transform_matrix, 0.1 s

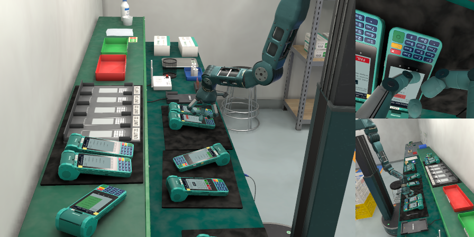R 369 -264 51, 17 2 -99, 10 99 4, 10, tips 0 2 151, 17 10 113, -17 10 113. Base. Camera 385 1474 906, 5 -89 -44, -100 -6 3
matrix: -0.980 0.103 0.171 0.369 0.109 0.994 0.022 -0.264 -0.168 0.040 -0.985 0.051; gripper: 0.010; thumb: 0.000 0.002 0.151; index: 0.017 0.010 0.113; middle: -0.017 0.010 0.113
base: 0.000 0.000 0.000

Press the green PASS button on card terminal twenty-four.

matrix: -0.980 0.104 0.168 0.369 0.110 0.994 0.023 -0.263 -0.165 0.041 -0.985 0.050; gripper: 0.009; thumb: 0.000 0.000 0.153
